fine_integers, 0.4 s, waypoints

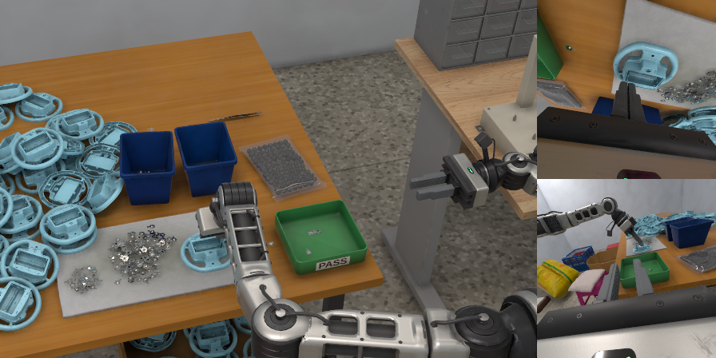R 489 103 133, 1 100 0, 100 -1 0, 23. L 545 488 62, 50 0 -87, 0 100 0, 1. Camera -650 806 1304, 71 -24 -66, -30 -95 3
48931,10288,13332,-12099,-12085,-12165,2285,54501,48844,6160,43,26176,-41,55

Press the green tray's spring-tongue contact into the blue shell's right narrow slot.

48930,10339,13362,-12097,-12083,-12167,2285,54534,48720,5523,-47,26210,60,0
